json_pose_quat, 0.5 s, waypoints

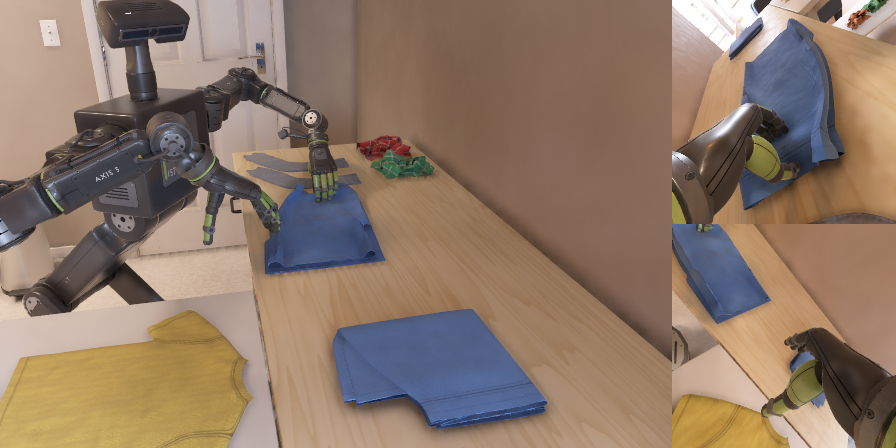R 400 -290 985, 1 0 -100, 65 76 0, 96, tips 15 -12 123, 21 106 124, 4 106 125, -13 107 122, -28 104 102. L 300 370 797, 1 -3 -100, -51 86 -3, 50, tips 15 -13 124, 21 -77 125, 4 -78 125, -13 -76 122, -28 -76 109. Base. Camera 877 -1128 1423, -30 86 -41, 95 32 -2
{"right": {"position": [0.400, -0.290, 0.985], "rotation": [0.004, 0.343, 0.939, -0.001], "gripper": 0.096, "thumb": [0.015, -0.012, 0.123], "index": [0.021, 0.106, 0.124], "middle": [0.004, 0.106, 0.125], "ring": [-0.013, 0.107, 0.122], "little": [-0.028, 0.104, 0.102]}, "left": {"position": [0.300, 0.370, 0.797], "rotation": [0.002, 0.264, -0.964, 0.016], "gripper": 0.050, "thumb": [0.015, -0.013, 0.124], "index": [0.021, -0.077, 0.125], "middle": [0.004, -0.078, 0.125], "ring": [-0.013, -0.076, 0.122], "little": [-0.028, -0.076, 0.109]}, "base": [0.000, 0.000, 0.000]}

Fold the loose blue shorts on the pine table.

{"right": {"position": [0.401, -0.290, 0.985], "little": [-0.028, 0.105, 0.102]}, "left": {"position": [0.303, 0.364, 0.793], "rotation": [0.000, 0.264, -0.964, 0.022], "gripper": 0.040, "thumb": [0.015, -0.014, 0.124], "index": [0.021, -0.069, 0.125], "middle": [0.004, -0.070, 0.126], "ring": [-0.013, -0.067, 0.122], "little": [-0.028, -0.066, 0.109]}}
